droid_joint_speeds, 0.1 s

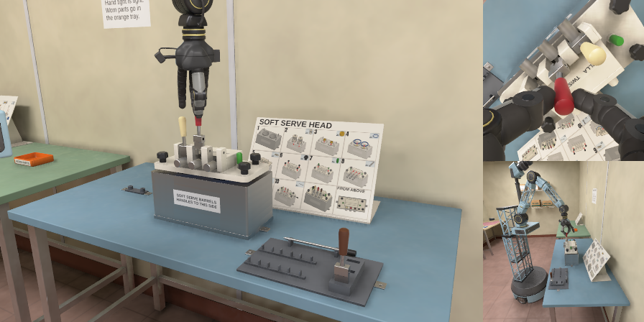R joints -4 26 -8 114 12 39 -73, 656 -6 342, 4 7 -100, 48 87 8, 13, tips 0 -19 175, 30 94 176, 0 17 177, -30 96 176. Torso joints 607. Base. Camera 6 -876 486, 66 71 -26, 73 -69 -3

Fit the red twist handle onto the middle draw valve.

[0.04, 0.09, 0.03, 0.03, 0.03, -0.12, -0.04, 1.00, 0.000, 0.000, 0.000, 0.000, 0.000, 0.000, 0.000, 0.000, 0.000, 0.000, 0.000, 0.000, 0.000, 0.000, 0.000, 0.00]
